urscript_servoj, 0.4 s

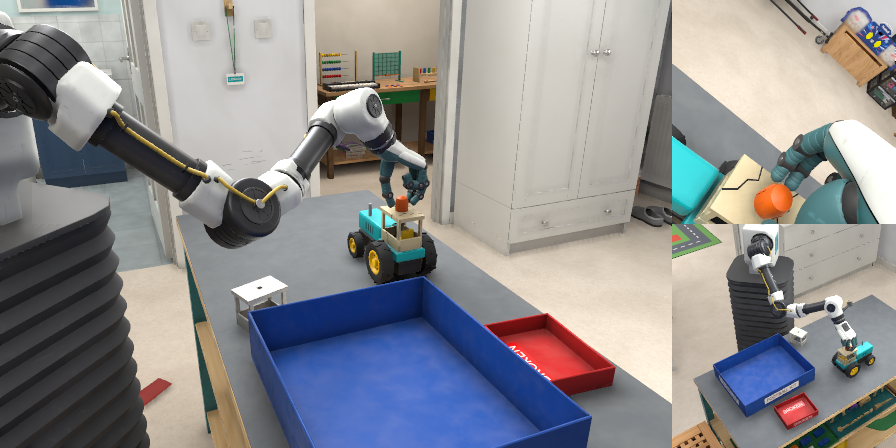R joints 30 35 85 12 -83 34, 539 -519 179, 0 0 -100, 76 -65 0, 32, tips 15 24 124, 23 70 125, 6 71 125, -10 41 65, -21 39 59. Torso joints 341. Base. Camera -520 -858 561, 85 39 -37, 41 -91 -2
servoj([0.5297, 0.6094, 1.4852, 0.2096, -1.4526, 0.5939])
rq_move(170)
set_thumb([0.015, 0.024, 0.124])
set_index([0.023, 0.070, 0.125])
set_middle([0.006, 0.071, 0.125])
set_ring([-0.010, 0.041, 0.065])
set_little([-0.021, 0.039, 0.059])
set_torso([0.341])
set_base([0.000, 0.000, 0.0000])

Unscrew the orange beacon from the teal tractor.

servoj([0.8082, 0.3725, 1.0738, -0.3702, -1.7232, 1.2792])
rq_move(167)
set_thumb([0.015, 0.023, 0.125])
set_ring([-0.010, 0.041, 0.066])
